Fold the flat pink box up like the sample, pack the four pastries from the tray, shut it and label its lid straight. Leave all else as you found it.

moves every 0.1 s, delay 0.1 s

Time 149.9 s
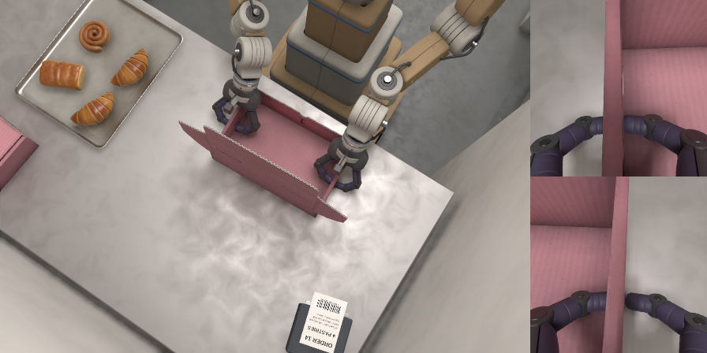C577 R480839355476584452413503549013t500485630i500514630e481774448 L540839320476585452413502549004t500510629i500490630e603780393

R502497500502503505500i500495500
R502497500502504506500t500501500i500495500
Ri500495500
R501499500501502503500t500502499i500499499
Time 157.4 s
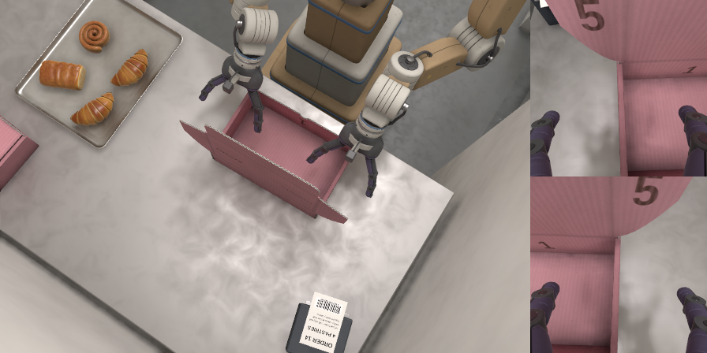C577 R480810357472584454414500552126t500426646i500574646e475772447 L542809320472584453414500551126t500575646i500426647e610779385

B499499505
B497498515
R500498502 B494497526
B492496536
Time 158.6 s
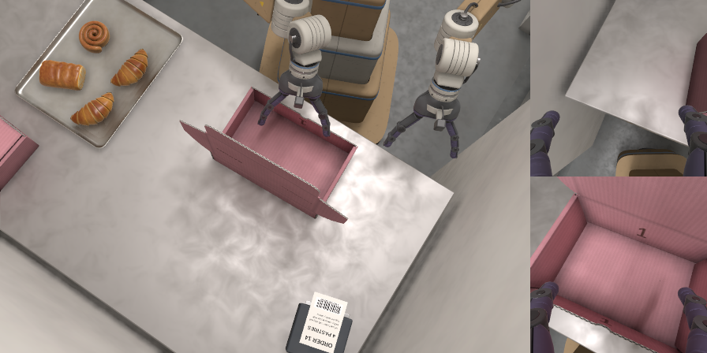C577 R522809348494584446401500512126t500425646i500574646e480772428 L594809340493584446401499512126t500575646i500426647e629779427

B482491582
B483490578
B484490574
B485492569
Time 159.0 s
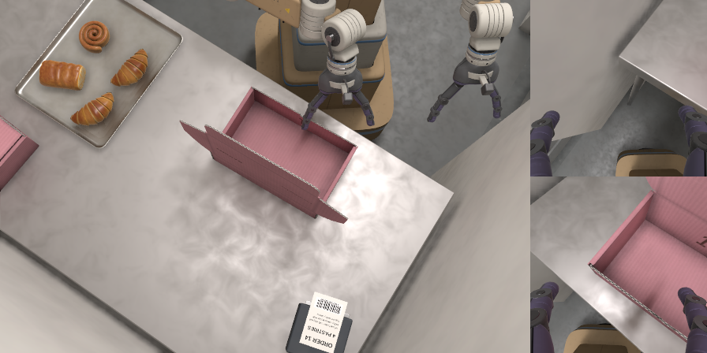C577 R546809351507584447401500488126t500425646i500574646e486772419 L618809360506584445401499488126t500575646i500426647e631779453

B486493563
B488493556
B489494549
B491496538
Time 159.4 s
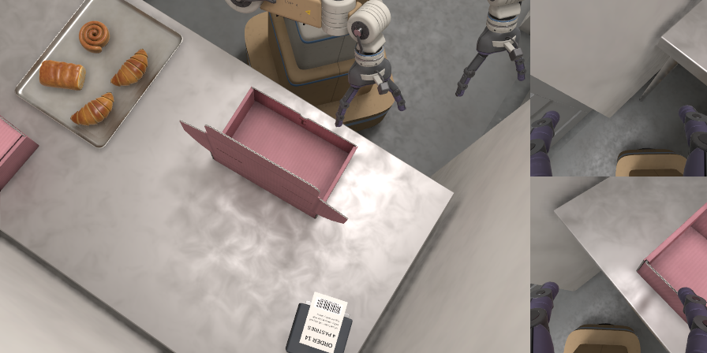C577 R563809357516584448404500471126t500425646i500574646e492772413 L632809377515584447404499471126t500575646i500426647e629779472

B494497528
B496498518
hold
hold
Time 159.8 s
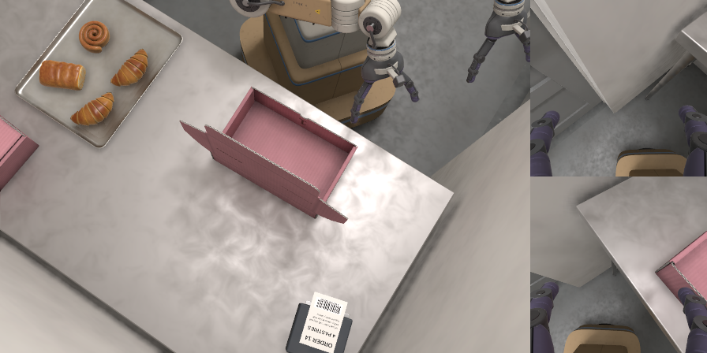C577 R568810359519584449406500466126t500425646i500574646e494772412 L636809384518584448406499465126t500575646i500426647e628779478

hold
hold
hold
R475498506500491506500t500512500i500488500 Lt500488500i500512500
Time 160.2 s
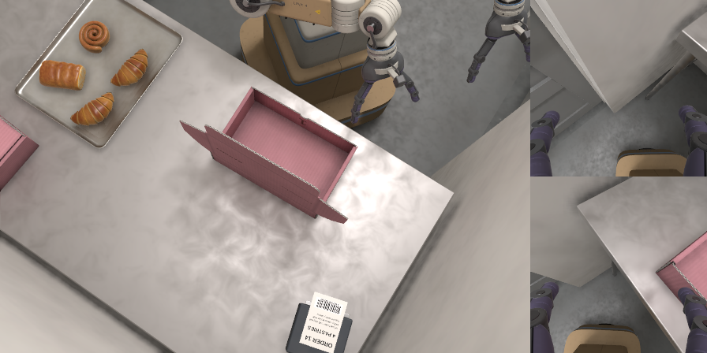C577 R568810359519584449406500466126t500425646i500574646e494772412 L636809384518584448406500466126t500575646i500426647e628779478

R451497511500482513500
R440497513500479516500t500511500i500489500 Lt500489499i500511499
R439498513500478516500t500507499i500490499 Lt500493499i500510499
R440498513501478516500t500506500i500489500 Lt500494500i500511500
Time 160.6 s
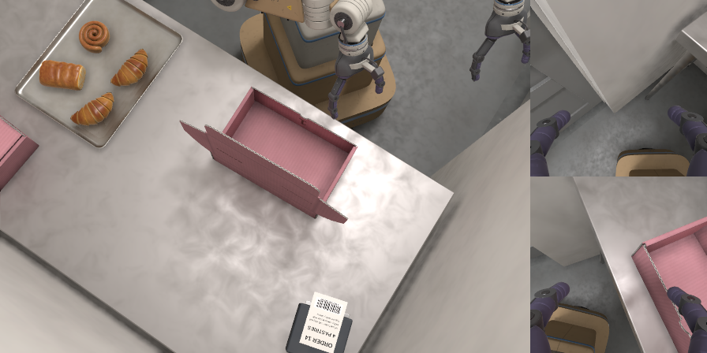C577 R546809364515588454421483441104t500440646i500560647e479777421 L635809384518584448406500466103t500560646i500441647e628779478

R441498513501479517500t500505500i500489500 Lt500494500i500512500
R441498513501479516500t500506500i500495500 Lt500494500i500512500
R441499513502478516500t500507500i500495500 Lt500493500i500512500
R441500513503479515500t500508500i500496500 Lt500493500i500512500
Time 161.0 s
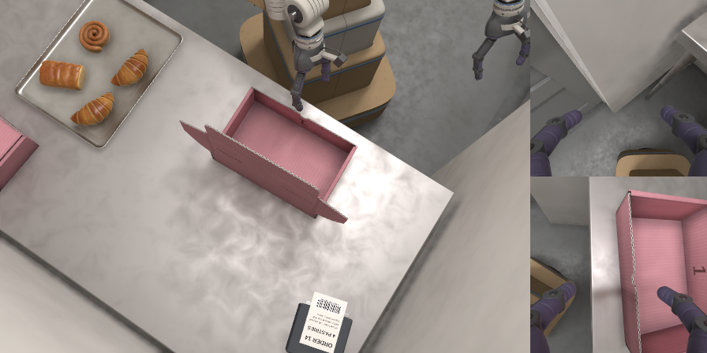C577 R520809370509591460450470419087t500447646i500550647e471780439 L635809384518584448406500466081t500553646i500455647e628779478

R441501513505479514500t500499500i500493500 Lt500492500i500512500
R441502513507479513500t500510500i500477498 Lt500492500i500512500
R441503512507479513500t500501500i500499500 Lt500492500i500512500
R441503512507479514500i500503500 Lt500492500i500512500
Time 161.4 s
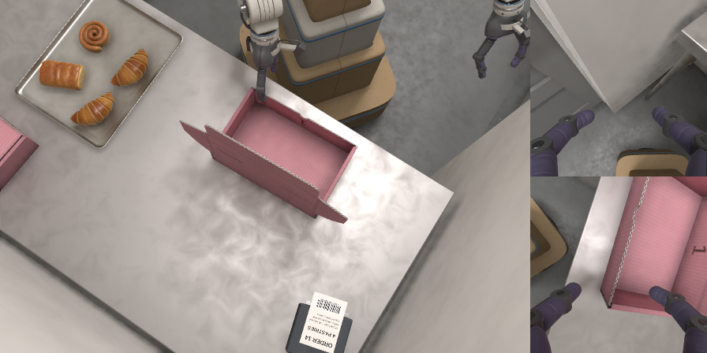C577 R495810375503595470483471406065t500455646i500536646e476781452 L635809384518584448406500466057t500543646i500469647e628779478

R441504513508479514500t500498500i500511501 Lt500489500i500507500
R440503513509479513500 Lt500488500i500505500
R442503513508480513500i500503500 Lt500488500i500504500
R441503514508479513500 Lt500489500
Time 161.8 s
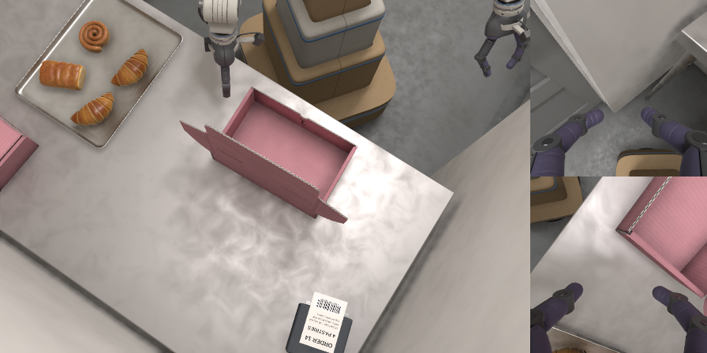C577 R470812380493598480518482403077t500452646i500546647e474781454 L635809384518584448406500466035t500529646i500477647e628779478

R442503514508479513500 Lt500494498i500513496
R441503513508479513500 Lt500496500i500501500
R441504513508479513500 Lt500492498i500511497
R443503513508480513500 Lt500484495i500519492
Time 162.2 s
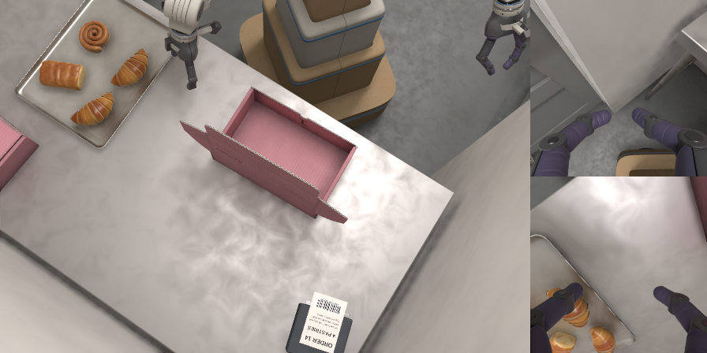C577 R445814386481597488549498413078t500453646i500547647e470780455 L635809384519584448406500466020t500521645i500484645e628779478

R442503514508479514500 Lt500501501i500495501
R442503514508479513500
R445503514508480512500
R466501509505488508500
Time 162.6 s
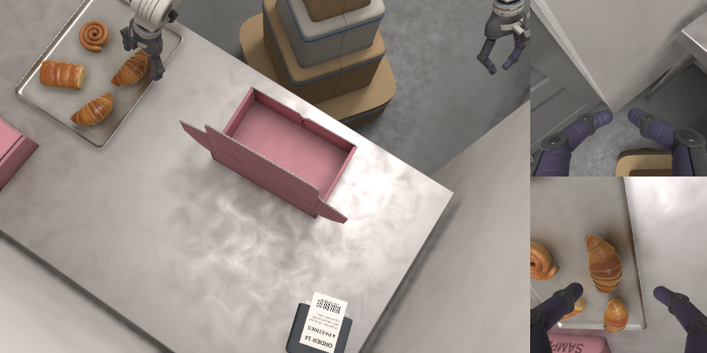C577 R421816391468594491571518432078t500453646i500547647e465779457 L635809384519584448406500466023t500521646i500481646e628779478

R487499504
R498499502500499502500
hold
hold
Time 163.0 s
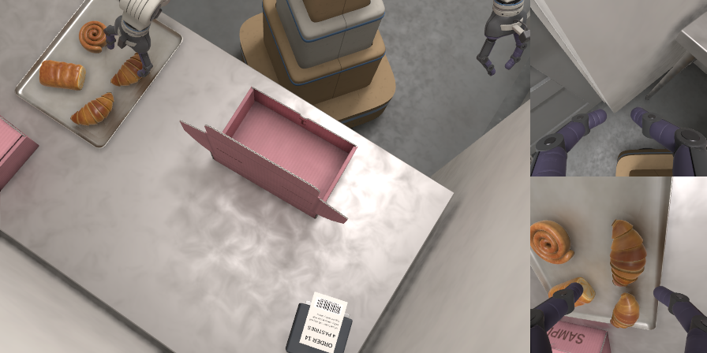C577 R418816392464593491573522435078t500453646i500547647e464778458 L635809384519584448406500466026t500522646i500479646e628779478

hold
hold
R502498501
L502499502
hold
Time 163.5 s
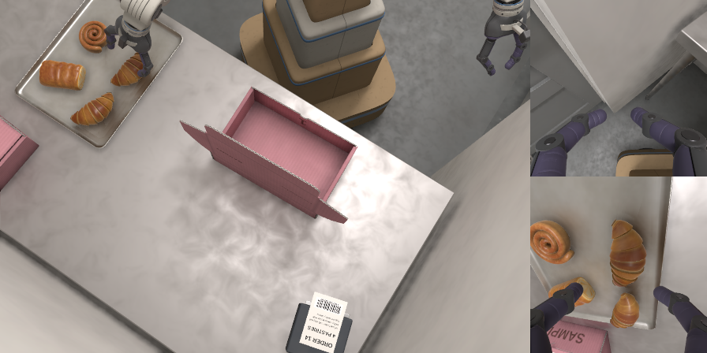C577 R418816392464593491573522435078t500453646i500547647e464778458 L636809384519584449406500466026t500522646i500479646e628779478

R501499501
hold
hold
R499514500502502498500
R498530500505504496500
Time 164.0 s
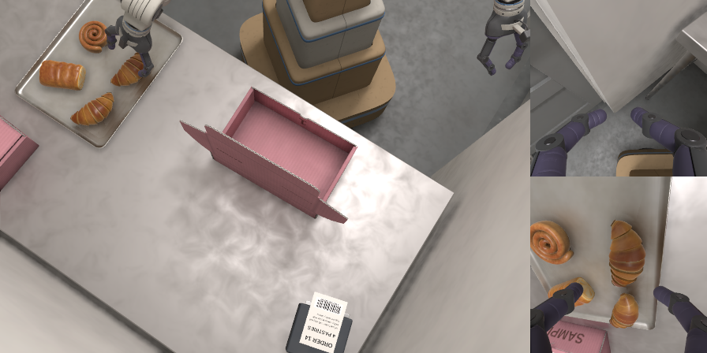C577 R418817392465593491573522435078t500453646i500547647e464778457 L636809384519584448406500466026t500522646i500479646e628779478

R499534500
R500530501501501499500t500505500i500495500
R501521502
R501514502
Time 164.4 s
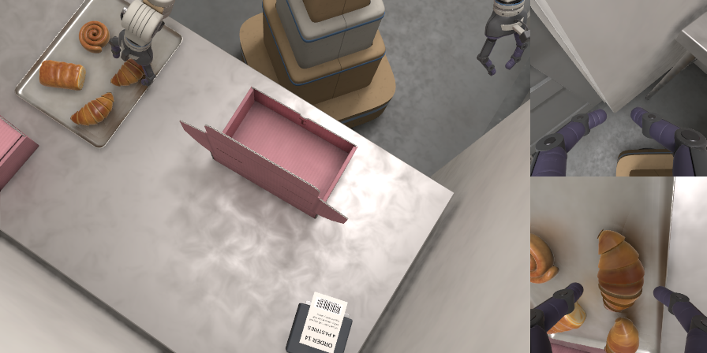C577 R417831392468595497571522434073t500455646i500545647e464779456 L636809384519584448406500466026t500522646i500479646e628779478

R501507501t500504500i500496500
R500501501t500507499i500488499
Rt500518497i500474495
Rt500499500i500501500
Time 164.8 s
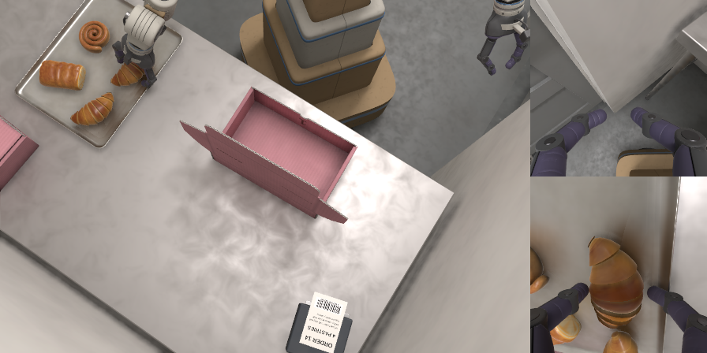C577 R417834392468595497571522434057t500462646i500535646e464779456 L636809384519584448406500466026t500522646i500479646e628779478

Ri500509501
Rt500498500i500507501
Rt500506500i500492500
Ri500489499
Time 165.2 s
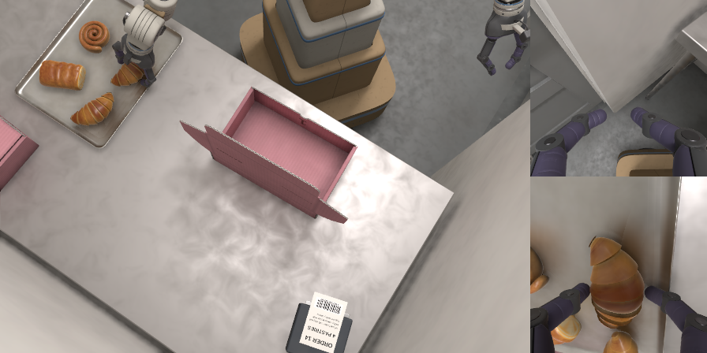C577 R417834392468595497571522434059t500462646i500537647e464779456 L636809384519584448406500466026t500522646i500479646e628779478

Ri500495500
Rt500501500i500499500
Rt500504499i500496499
Ri500495499
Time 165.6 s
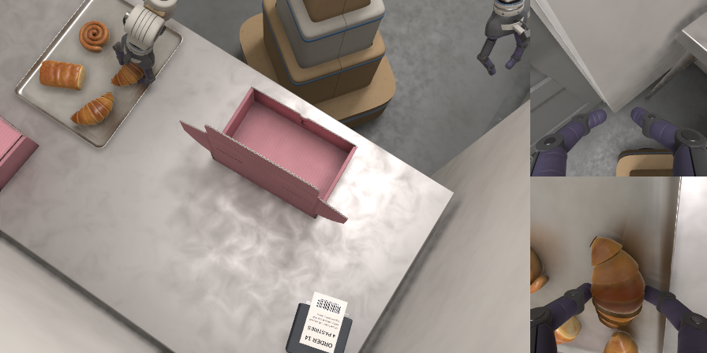C577 R417834392468595497571522434050t500466646i500532647e464779456 L636809384519584448406500466026t500522646i500479646e628779478

Ri500494499
hold
hold
R501491501
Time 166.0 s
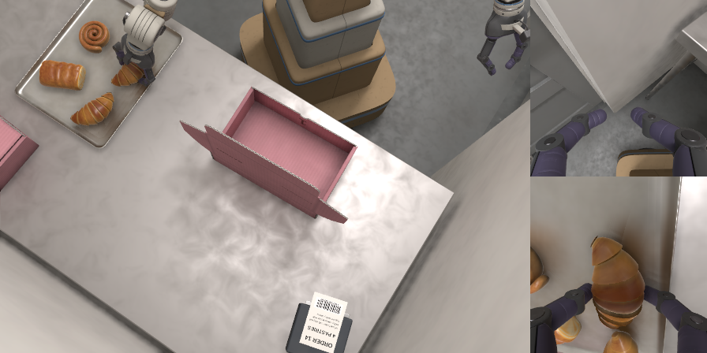C577 R417834392468595497571522434048t500467646i500531647e464779456 L636809384519584448406500466026t500522646i500479646e628779478

R501482501
R501466501497500502500
R503453500495499503500
R511451497495495504500
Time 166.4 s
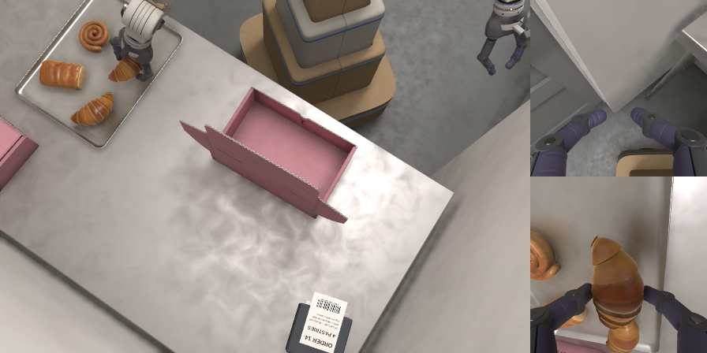C577 R418821391466594493571521433047t500467646i500530647e464779457 L636809384519584448406500466026t500522646i500479646e628779478

R522457490495490504500
R534472482496485504500
R543486477498480505500
R546495475499478504500
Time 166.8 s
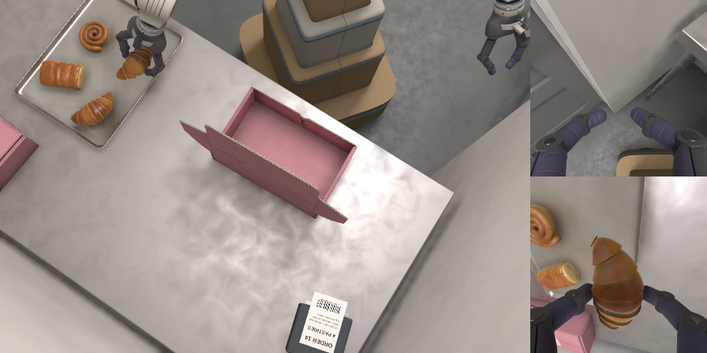C577 R431809384462590480582523448047t500467646i500530646e461778459 L636809384519584448406500466026t500522646i500479646e628779478

R548498474500477504500
R549499473500477503500
R548500474499477503500
R549500473499477503500
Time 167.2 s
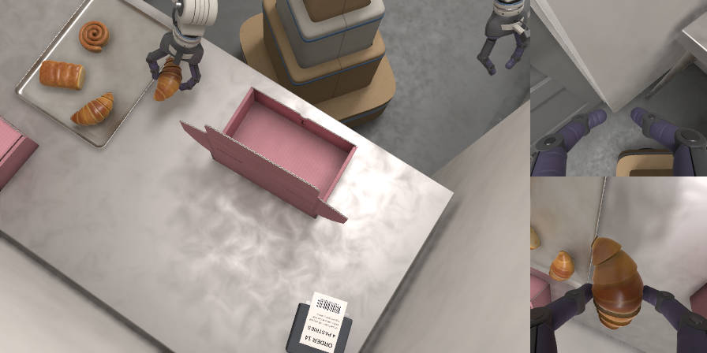C577 R451809372465588468593529477047t500467646i500530646e456776454 L636809384519584448406500466026t500522646i500479646e628779478

R549499473500477503500
R548499473500477503500t500504500
R548499472501477502500
R546499473502477501500
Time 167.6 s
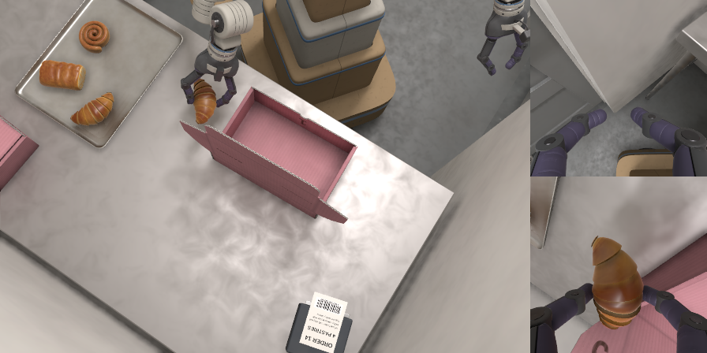C577 R471809360472587458594534509046t500468646i500530646e457777441 L636809384519584448406500466026t500522646i500479646e628779478

R547499472502477501500
R547499472503477501500
R546498471503477501500
R546498471503478501500
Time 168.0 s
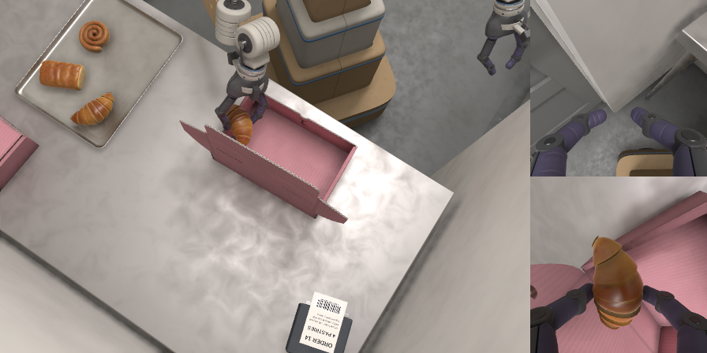C577 R491809347485588455585535541046t500468646i500530646e469778429 L636809384519584448406500466026t500522646i500479646e628779478

R545498471503478501500
R544498472504478501500
R545499472504478501500
R544499472503478501500
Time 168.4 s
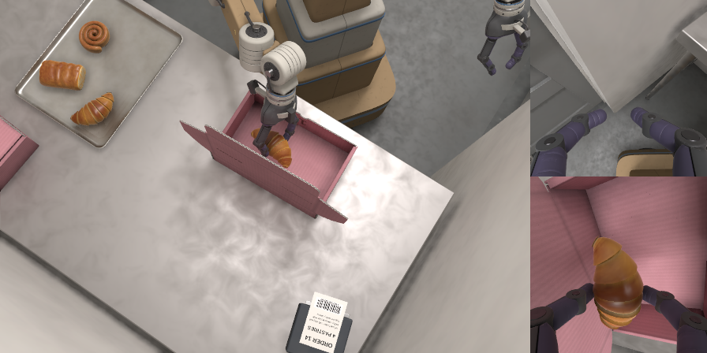C577 R510809334497591458566533567045t500468646i500530646e482775415 L636809384519584448406500466026t500522646i500479646e628779478

R542498473503479501500
R525497484502487501500
R509498495500495500500
R500498501
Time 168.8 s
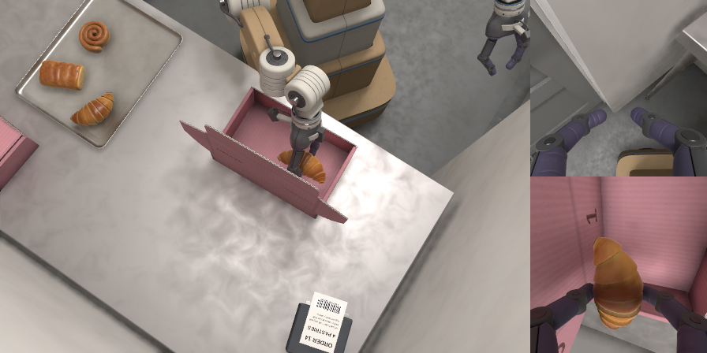C577 R523809326504592461550531580045t500468646i500530646e489769406 L636809384518584448406500466026t500522646i500479646e628779478

hold
hold
hold
R499499501
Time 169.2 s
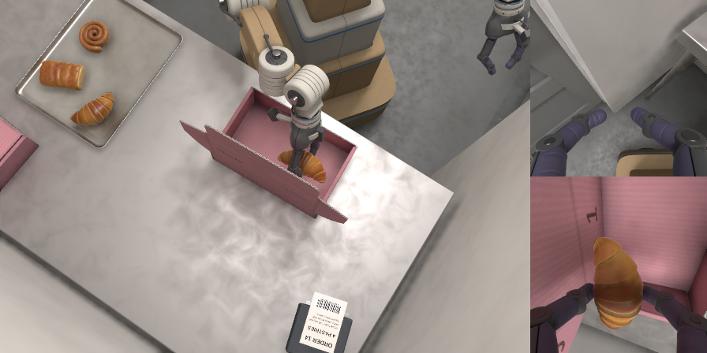C577 R522809327504592461551532580045t500468646i500530646e489769406 L636809384519584448406500466026t500522646i500479646e628779478

hold
hold
Ri500494499
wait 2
R496514494505500497500
R493530489509500495500
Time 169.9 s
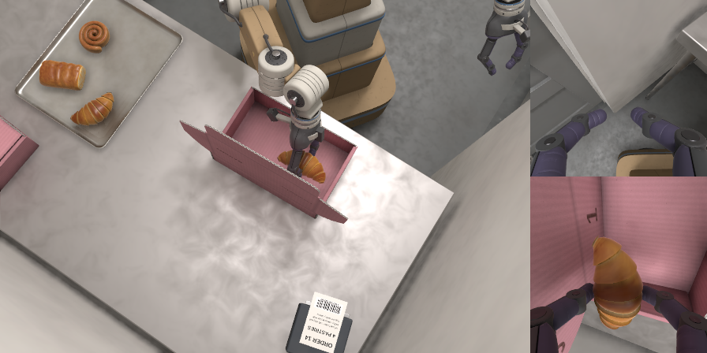C577 R522812326506593463551529581045t500468646i500529646e489768405 L636809384519584448406500466026t500522646i500479646e628779478

R493537490506500496500
R495536494502500498500
R497532498
R498526501
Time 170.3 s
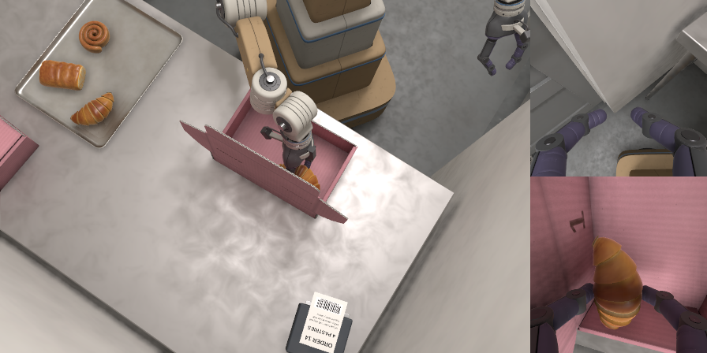C577 R520826322509595470552521583045t500468646i500529646e487765401 L636809384519584448406500466026t500522646i500479646e628779478

R499519502
R499512501
R500505501
R500502502
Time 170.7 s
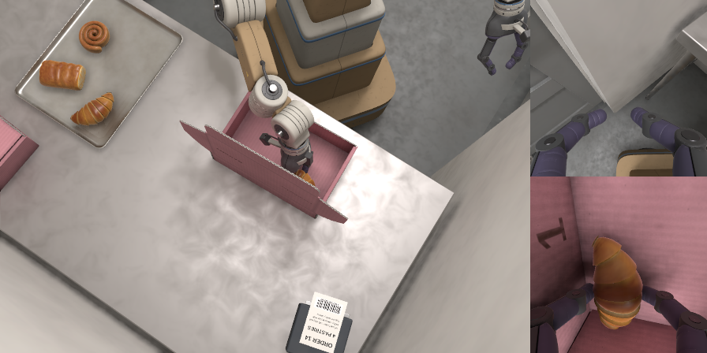C577 R519834322510595469552522583045t500468646i500529646e487764400 L636809384519584448406500466026t500522646i500479646e628779478

hold
hold
hold
Rt500502500i500498500
Rt500501500i500501500
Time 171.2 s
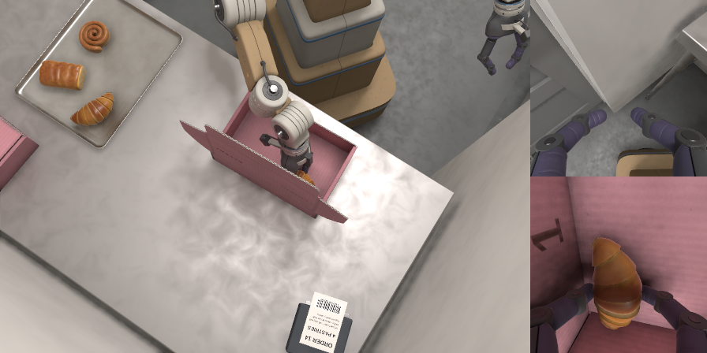C577 R520834322509595469552522583045t500468646i500529646e487765400 L636809384519584448406500466026t500522646i500479646e628779478

Rt500498500i500502500
Rt500495500i500504500
Rt500492500i500509500
Rt500493500
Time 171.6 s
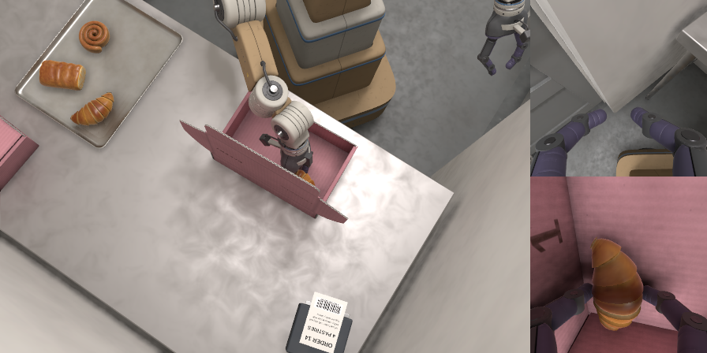C577 R519835322509595469552522583053t500463646i500533646e487765400 L636809384518584448406500466026t500522646i500479646e628779478

Rt500496500
hold
hold
R500498501t500501500
R500495501
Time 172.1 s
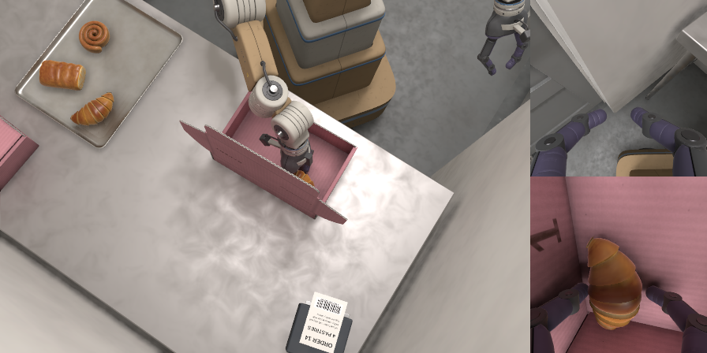C577 R520835322510595469552522583062t500460646i500538646e487765400 L636809384519584448406500466026t500522646i500479646e628779478

R500489501
R500479502
R501465503e504503504
R504455507e510504506
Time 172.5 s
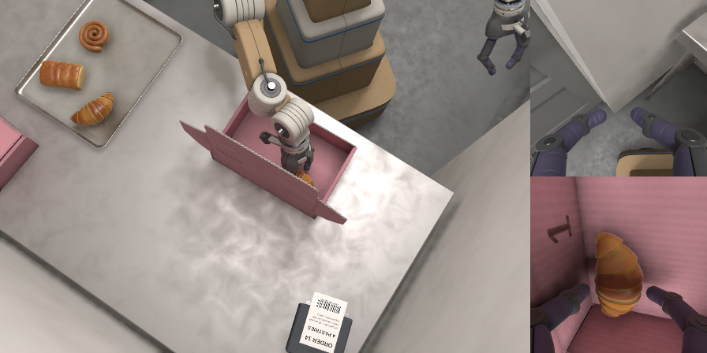C577 R520826322510595469552522583062t500460646i500539646e487766402 L636809384519584448406500466026t500522646i500479646e628779478

R507448512e517504507
R496457519499506500500t500493500i500508500 L500498501
R474478528497516501500
R458493533495523501500
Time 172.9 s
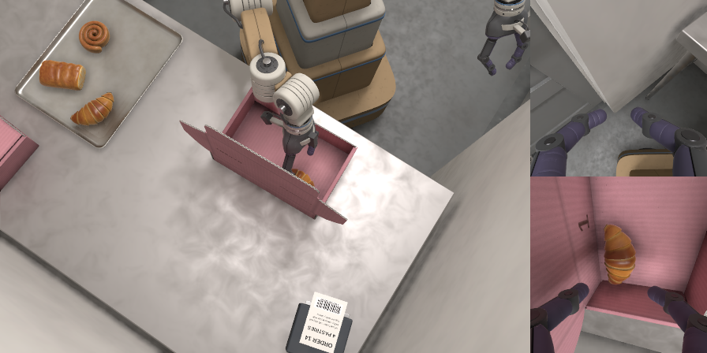C577 R517810330506594466560524576072t500455646i500544647e490771410 L636809384518584448406500466026t500522646i500479646e628779478

R451498535495527500500
R453499533495526500500t500499500
R453498533495526501500
R453498533495526501500
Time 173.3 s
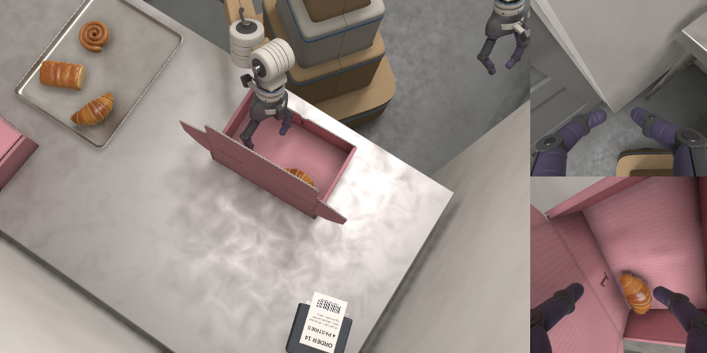C577 R496809344491591458584529546076t500453646i500546646e477779426 L636809384519584448406500466026t500522646i500479646e628779478

R453498533495526501500
R453499531495526501500
R451499528496526500500
R449500521497525499500
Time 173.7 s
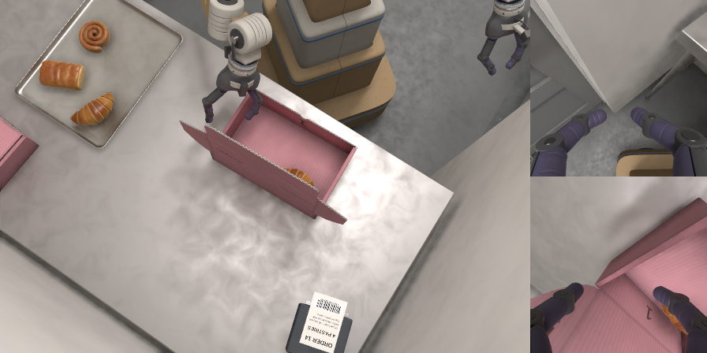C577 R474809356474587458595531508077t500453646i500546646e461778438 L636809384519584448406500466026t500522646i500479646e628779478

R447502514499524498500
R445503509500524497500
R444503505501523497500
R443504504501524497500
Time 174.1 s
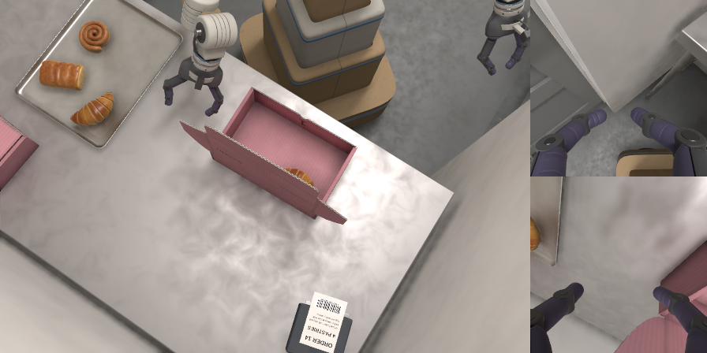C577 R450811361466589469593527474077t500453646i500546646e459778443 L636809384519584448406500466026t500522646i500479646e628779478

R444503503501523497500
R443503503501523497500
R443504503501523497500
R442503503501523497500
